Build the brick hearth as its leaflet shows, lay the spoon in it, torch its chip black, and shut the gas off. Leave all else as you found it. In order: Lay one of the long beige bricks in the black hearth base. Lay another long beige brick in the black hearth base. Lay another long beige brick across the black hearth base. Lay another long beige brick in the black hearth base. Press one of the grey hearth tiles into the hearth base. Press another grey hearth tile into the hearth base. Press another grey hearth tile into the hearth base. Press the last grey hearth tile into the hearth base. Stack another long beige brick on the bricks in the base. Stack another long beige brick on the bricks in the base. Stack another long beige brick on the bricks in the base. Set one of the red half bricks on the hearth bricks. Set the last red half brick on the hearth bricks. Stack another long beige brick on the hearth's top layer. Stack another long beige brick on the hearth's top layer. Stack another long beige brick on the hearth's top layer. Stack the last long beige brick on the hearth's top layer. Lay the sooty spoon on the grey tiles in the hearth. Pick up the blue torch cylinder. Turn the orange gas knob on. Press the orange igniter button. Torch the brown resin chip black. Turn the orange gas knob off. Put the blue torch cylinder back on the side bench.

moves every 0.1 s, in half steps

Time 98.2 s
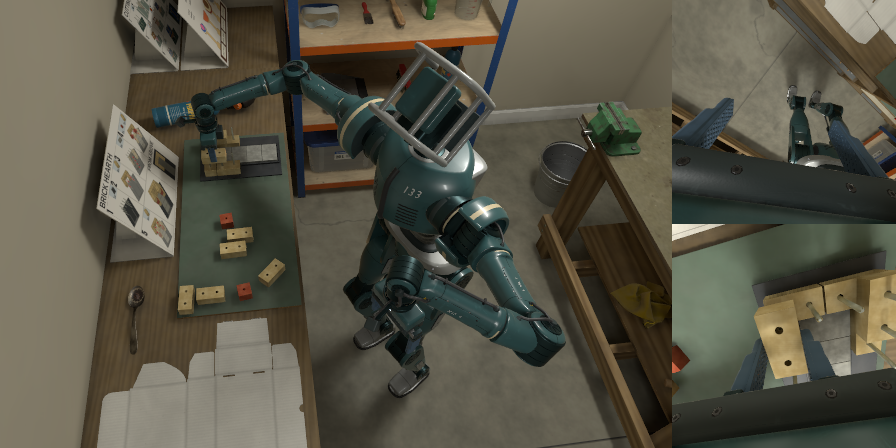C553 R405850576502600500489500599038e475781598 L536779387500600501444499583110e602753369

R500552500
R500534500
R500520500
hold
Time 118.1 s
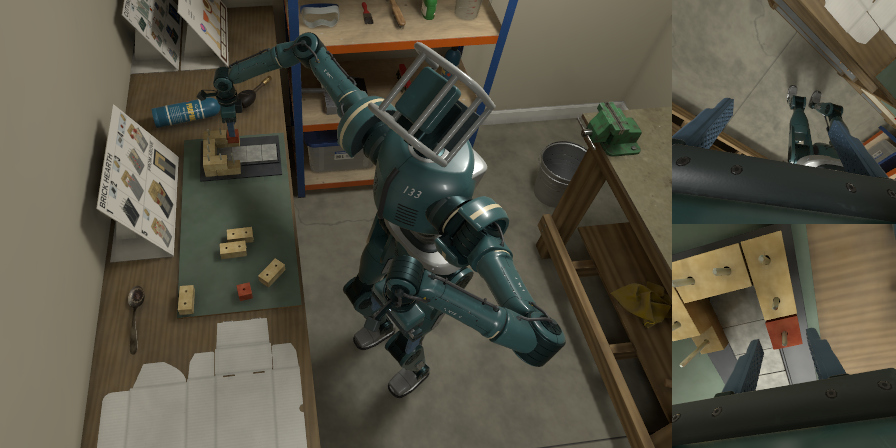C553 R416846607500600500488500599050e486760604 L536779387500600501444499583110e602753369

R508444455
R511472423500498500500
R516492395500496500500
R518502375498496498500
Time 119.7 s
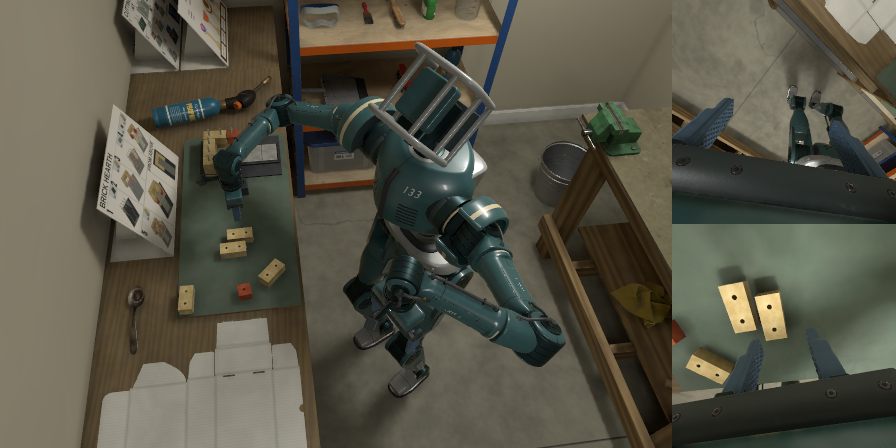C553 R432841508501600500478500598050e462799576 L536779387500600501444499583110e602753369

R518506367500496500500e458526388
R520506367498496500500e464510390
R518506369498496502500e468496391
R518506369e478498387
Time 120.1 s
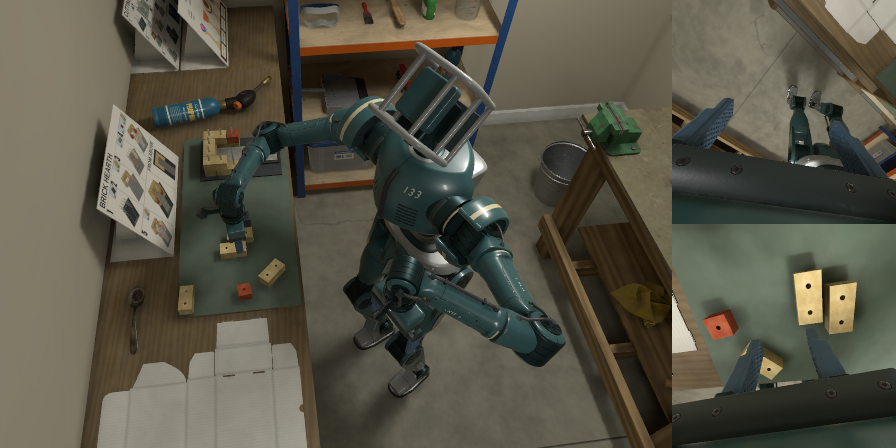C553 R436842480500600500475500597050e454803552 L536779387500600501444499583110e602753369

R518504373500496500500e489498384
R516504393498496500500e497498399
R511504425
R506502458498498500500
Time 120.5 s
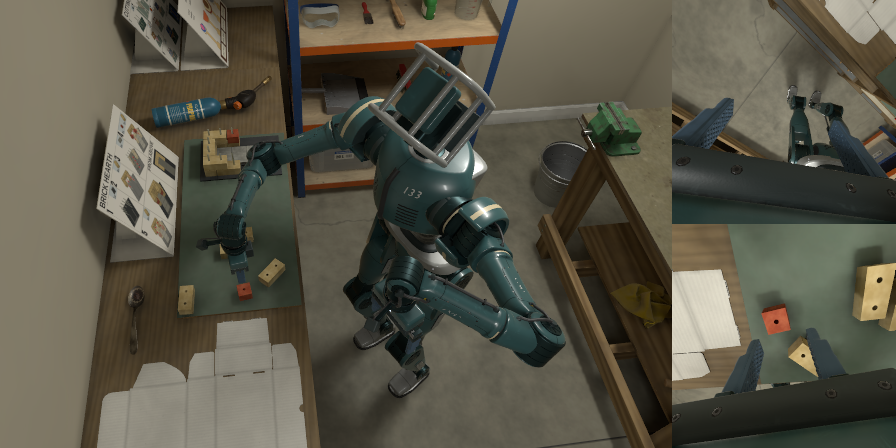C553 R439843458500600500473500596050e453802531 L536779387500600501444499583110e602753369

R501502484
hold
hold
hold
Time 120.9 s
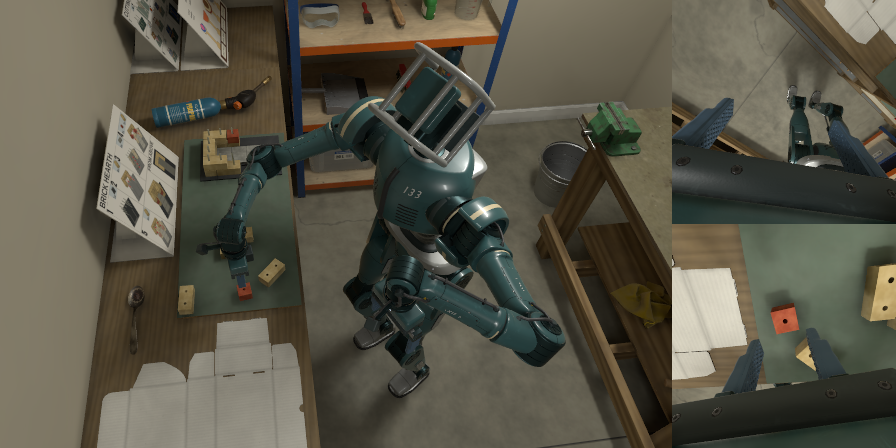C553 R439843456500600500472500596050e453802529 L536779387500600501444499583110e602753369

hold
hold
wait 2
R502514502
R502530502
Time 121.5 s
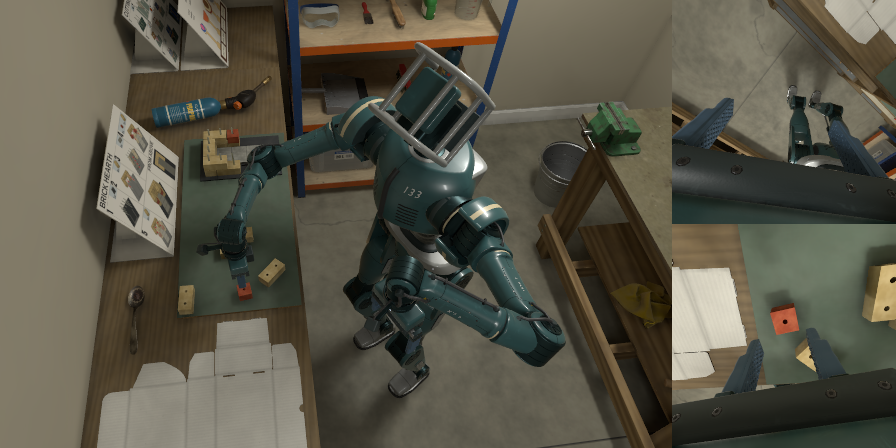C553 R440845456500600500472500596050e454803530 L536779387500600501444499583110e602753369

R504554502502500500500
R504568502
R504574502
R500564500500500500500
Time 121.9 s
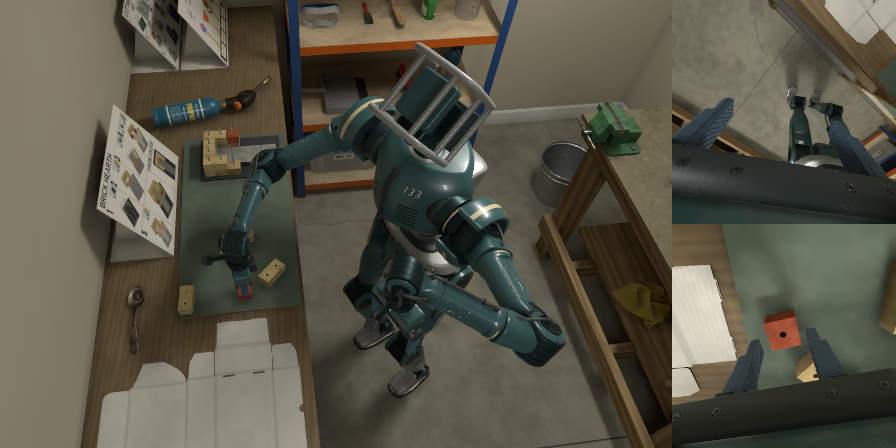C553 R440859457500600501472499596050e456808530 L536779387500600501444499583110e602753369

R500548498
R500532500
R500516500
hold
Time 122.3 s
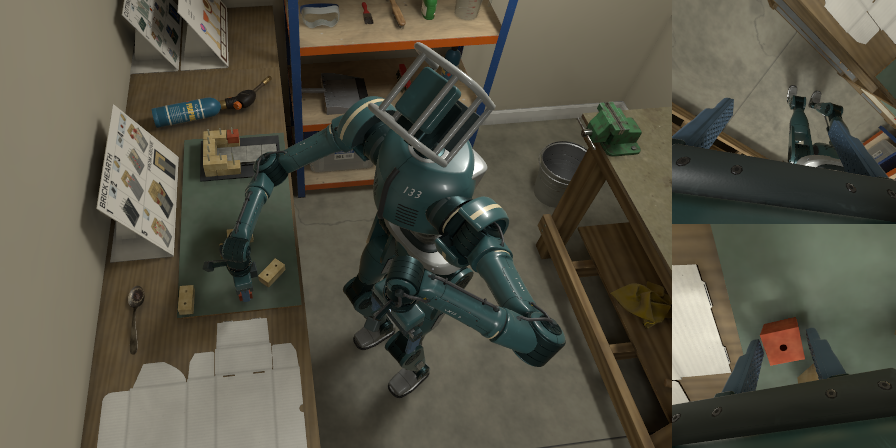C553 R440865457500600501473499596050e457811530 L536779387500600501444499583110e602753369

hold
R500500500500500500478
hold
hold
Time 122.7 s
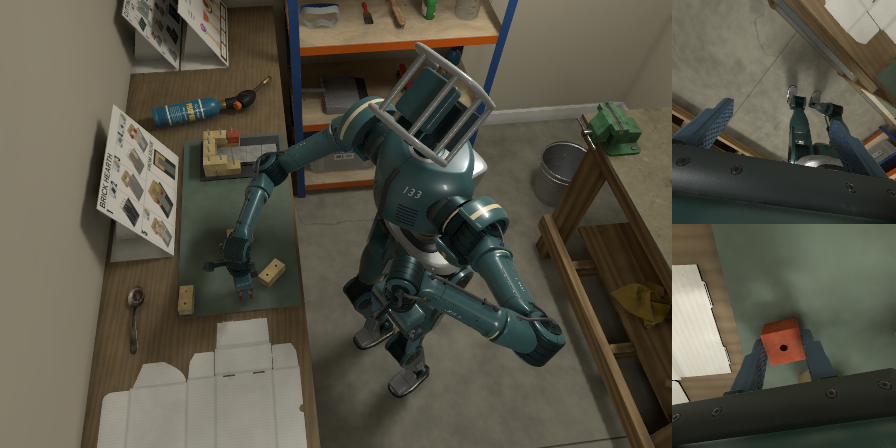C553 R440865457500600501473499596039e457811530 L536779387500600501444499583110e602753369

hold
hold
hold
R500482500
R500458502
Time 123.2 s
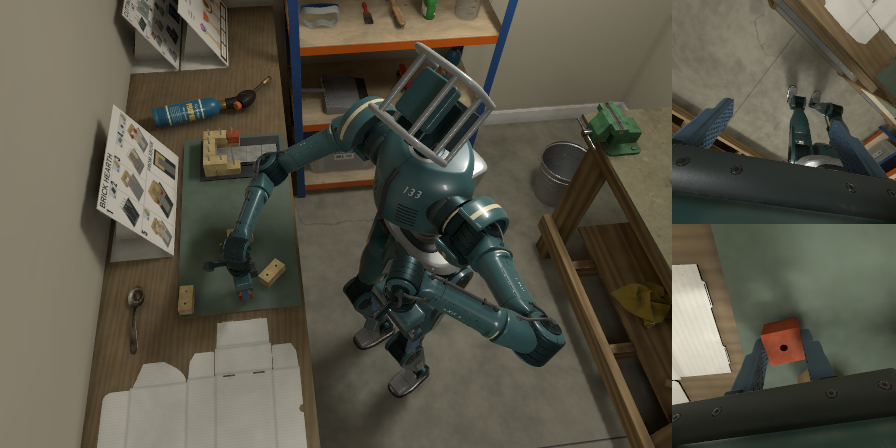C553 R440864457500600501472499596038e457811530 L536779387500600501444499583110e602753369

R499424506
R499402516e479460512
R494400538500502500500
R490414563e479454556
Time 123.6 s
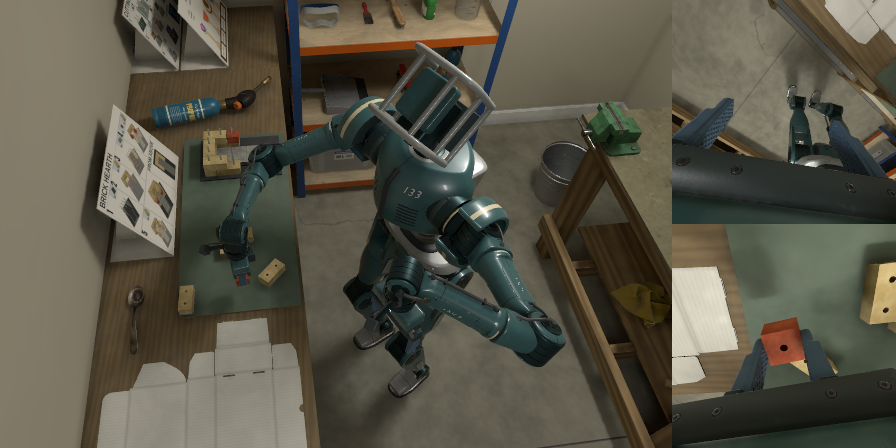C553 R440846460500600500473500596038e454804534 L536779387500600501444499583110e602753369

R485442591500504498500e484456585
R482466611500504498500e496468604
R480486625502506498500e511482616
R478496629502506498500e521480616
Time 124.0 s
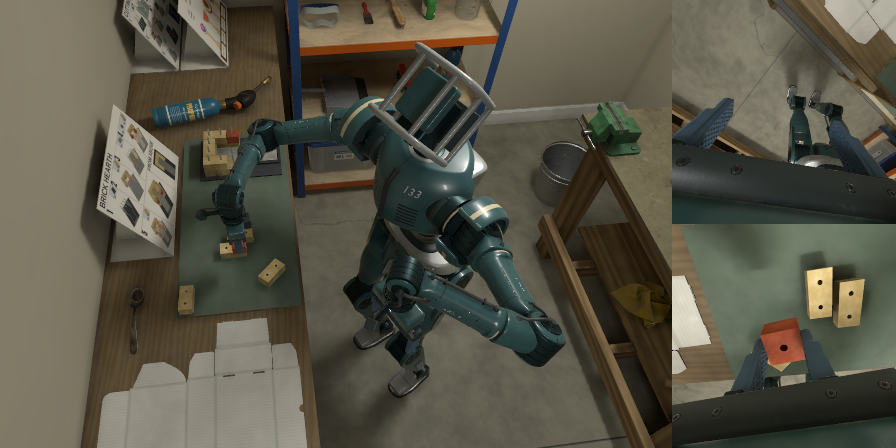C553 R436837482500600500476500597038e453797554 L536779387500600501444499583110e602753369

R478502630
R480502631500504500500
R480500629500506500500
R478500629
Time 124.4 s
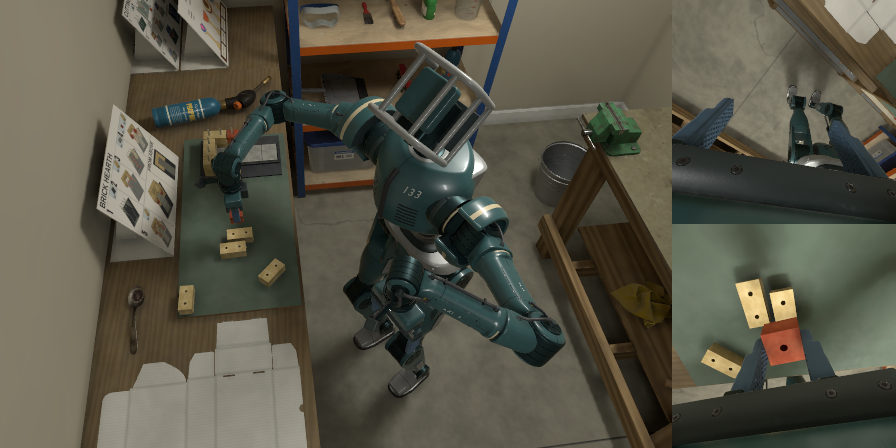C553 R431837509501600500480500598038e461790579 L536779387500600501444499583110e602753369

R478500629500504498500
R478498629500506500500
R480498629502506500500
R480500631502504500500
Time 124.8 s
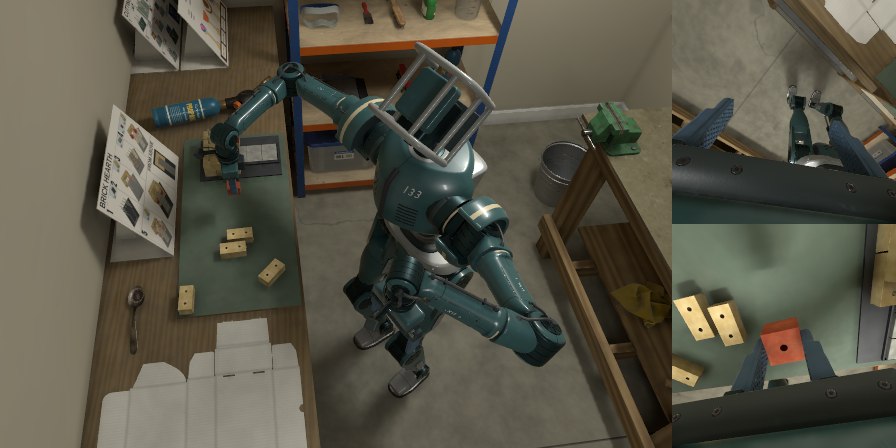C553 R426837537501600500483500599038e473779596 L536779387500600501444499583110e602753369

R478500629500504500500
R478500629500506500500
R478500625
R479498617500504500500
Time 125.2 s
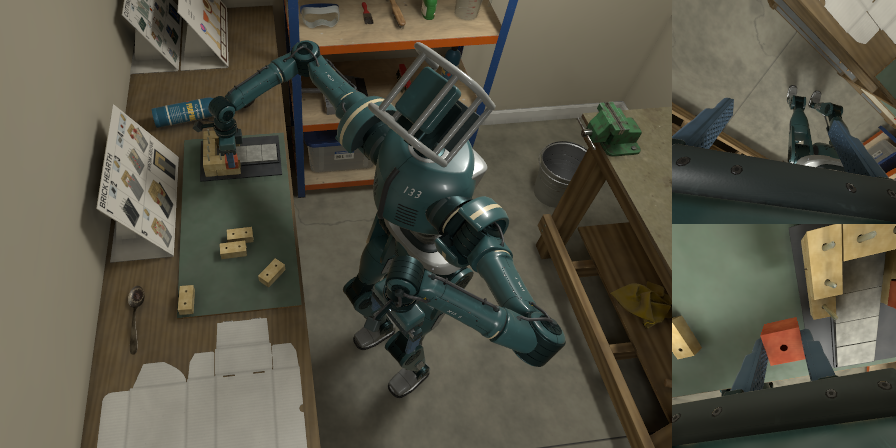C553 R421837564501600500486501599038e483766604 L536779387500600501444499583110e602753369

R486498589500504500500
R491500557
R495500528502502500500
hold
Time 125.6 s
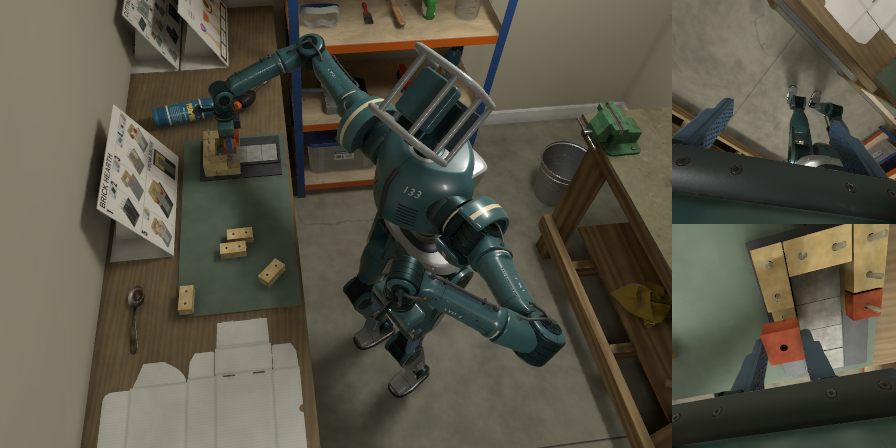C553 R419837578501600500488501599038e487763605 L536779387500600501444499583110e602753369

hold
hold
hold
R504506498500498500500
R506514499
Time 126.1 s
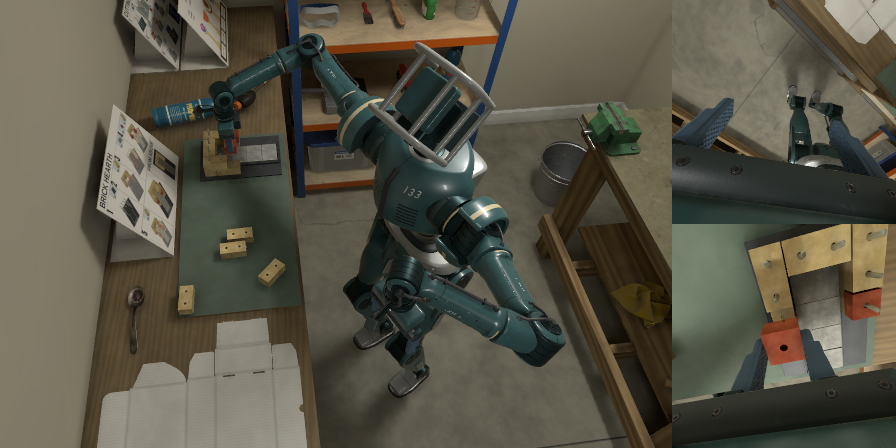C553 R420838578501600500488500599038e487763605 L536779387500600501444499583110e602753369

R504522500
R502530500
R500544500
R500556500
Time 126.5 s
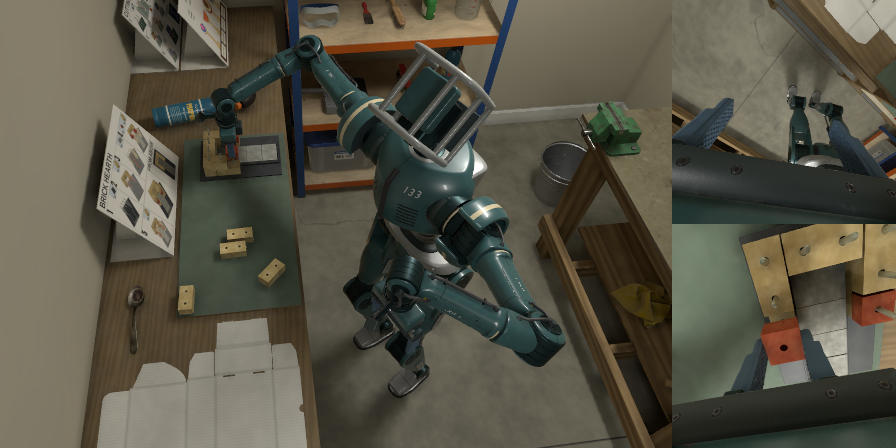C553 R420844578501600500488500599038e486764605 L536779387500600501444499583110e602753369

R500558500
R500552500
R500536498
R502520500
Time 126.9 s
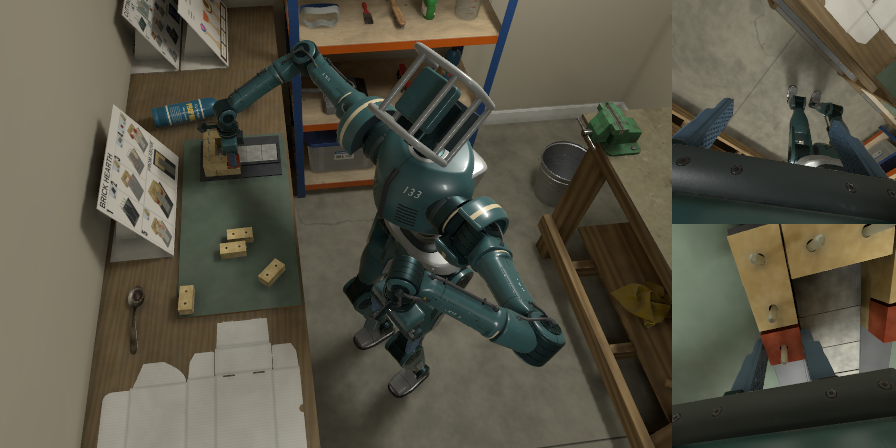C553 R420856577501600500488500599038e483767604 L536779387500600501444499583110e602753369

hold
hold
hold
R500504500500500500512
hold
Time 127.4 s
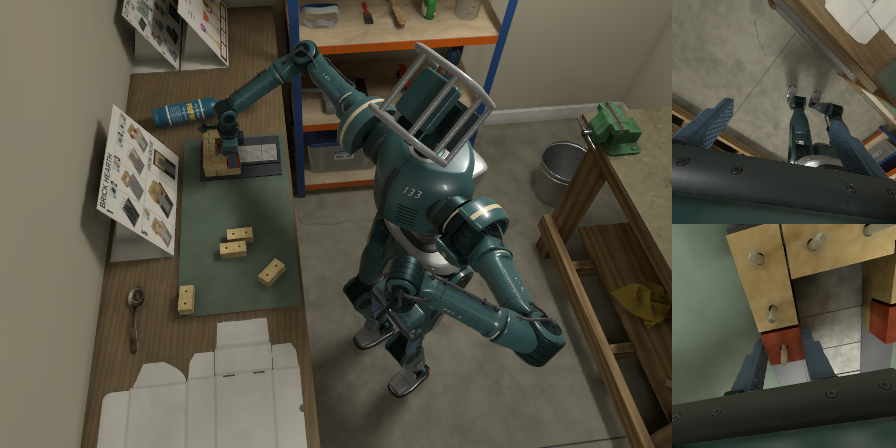C553 R420856577501600500488500599038e483767604 L536779387500600501444499583110e602753369

hold
R500500500
R500494500
R500478500
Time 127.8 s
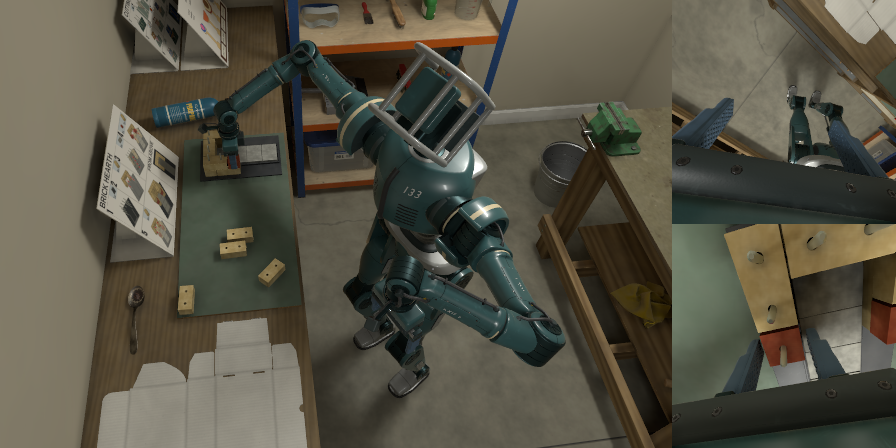C553 R420856578501600500488500599050e483767604 L536779387500600501444499583110e602753369

R500460500
R502436496
R505420490500498500500
R513432469500492500500
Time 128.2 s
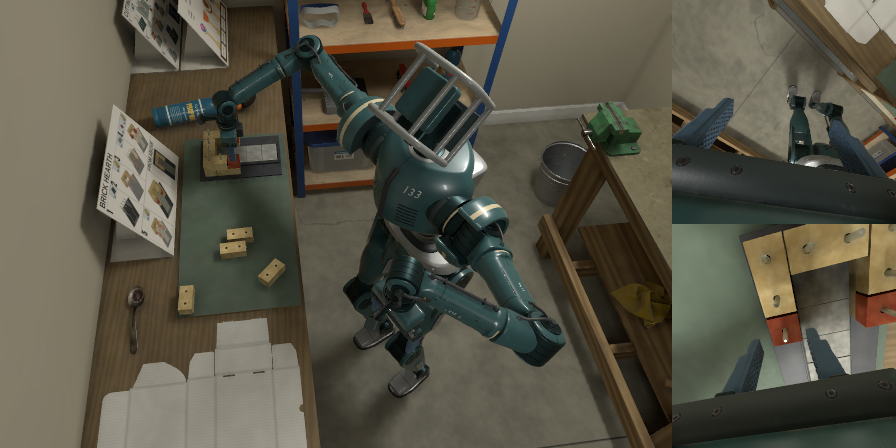C553 R420844577500600500487500599050e486763605 L536779387500600501444499583110e602753369

R521456444500486498500
R532482411500480498500
R539500387500476500500
R546508376500474500500
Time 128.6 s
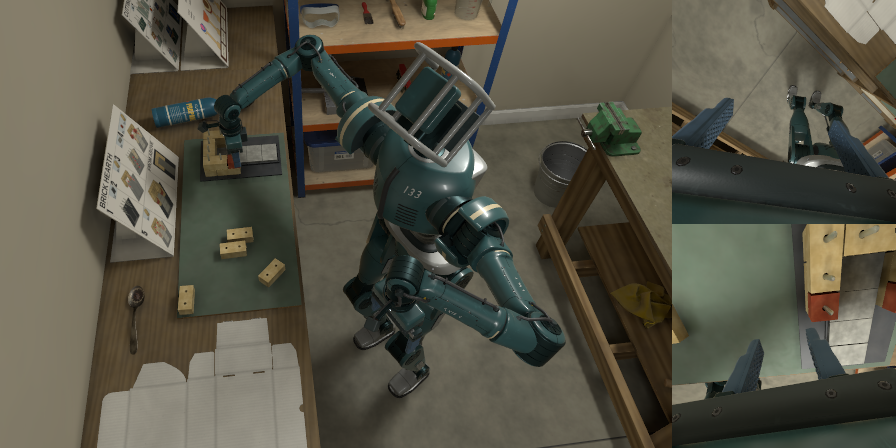C553 R427838560501600500474500597050e485765604 L536779387500600501444499583110e602753369

R546510374498472500500
R546510374498472500500
R544508374500472500500
R544508374500472500500e441576444
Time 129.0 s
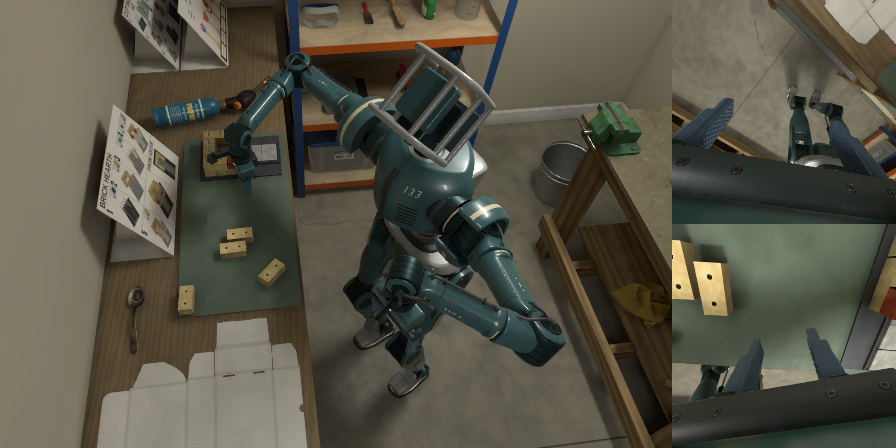C553 R436840533500600500455500589050e475777598 L536779387500600501444499583110e602753369

R546508374500472500500e438574428
R546508374500474500500e440572414
R546508372498474500500
R546508374498472500500
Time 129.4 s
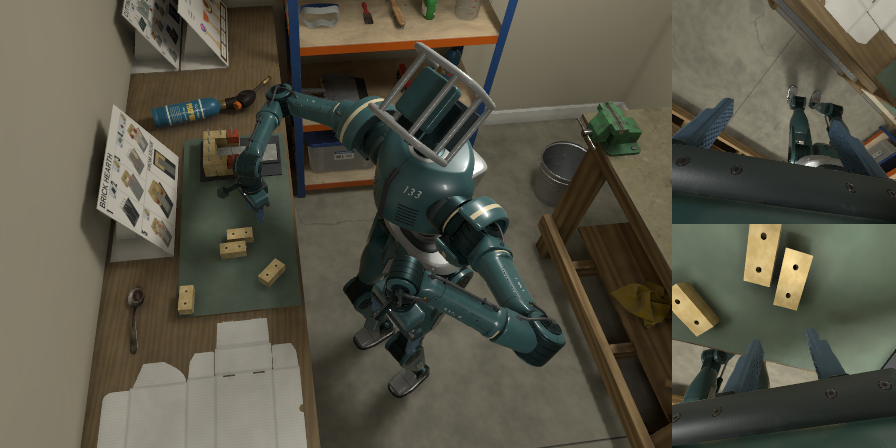C553 R446841506500600500438500579050e462793580 L536779387500600501444499583110e602753369

R544508374500472500500
R544508378500472500500
R541508385500474500500
R532506413500482500500e484514412
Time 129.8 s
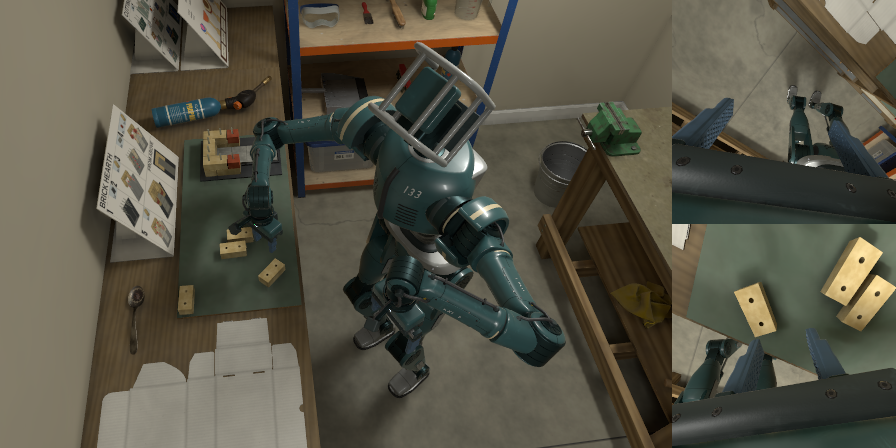C553 R456843480500600501424500565050e455803555 L536779387500600501444499583110e602753369

R522504442498488500500e487494445
R509500473
R503500490
hold
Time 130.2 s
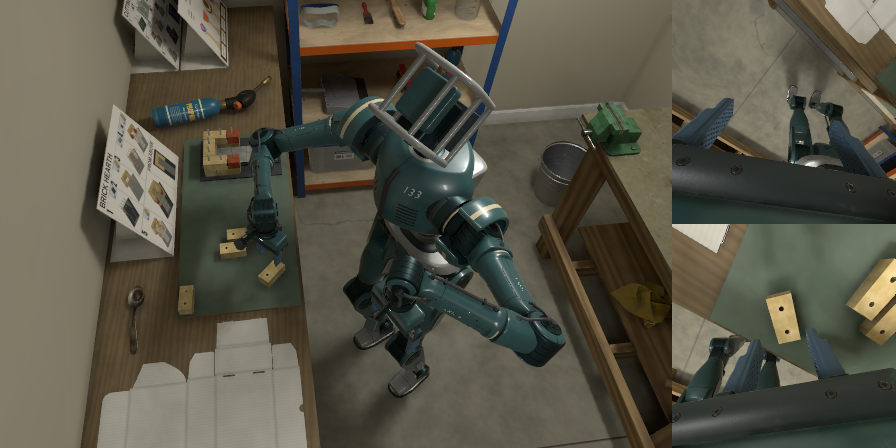C553 R459843472500600500420500560050e453802547 L536779387500600501444499583110e602753369

R500500502500500500500
R500502502
R500512502
R500528502
R500552502
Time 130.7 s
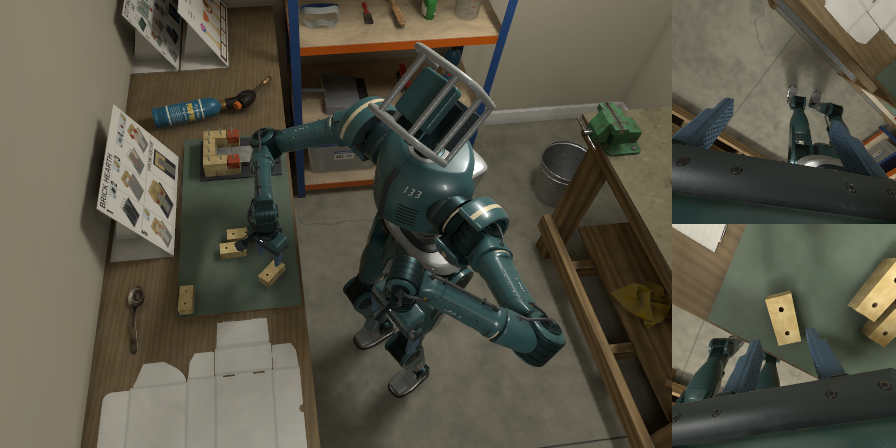C553 R459846473500600500420500560050e454803548 L536779387500600501444499583110e602753369

R500570502502500500500
R500574502
R500564500
R500548500
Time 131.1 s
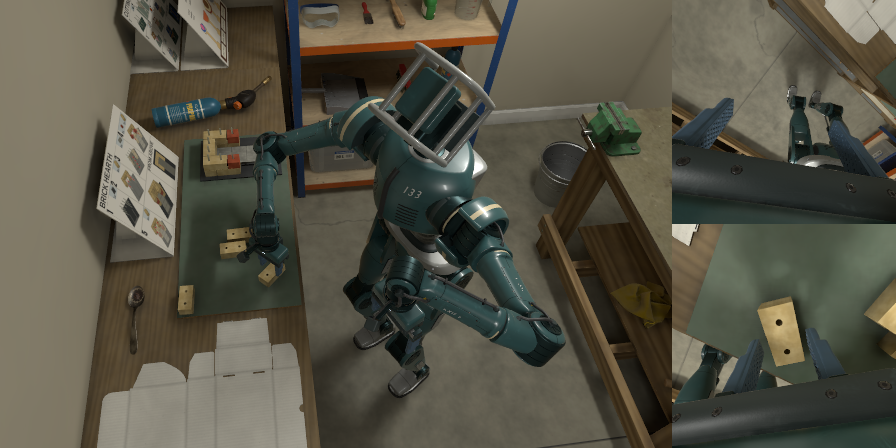C553 R459860473500600501420499560050e456809548 L536779387500600501444499583110e602753369

R500530500
R500514500
hold
hold
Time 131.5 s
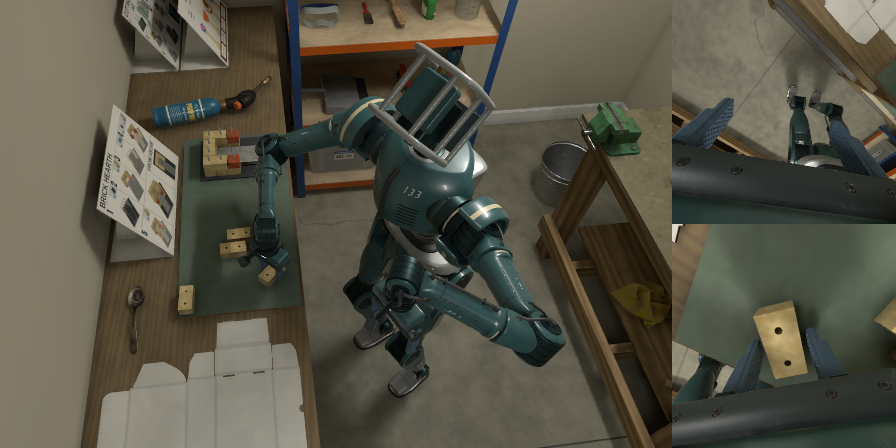C553 R459864473500600501420499560050e457810549 L536779387500600501444499583110e602753369

R500500500500500500478
hold
hold
hold
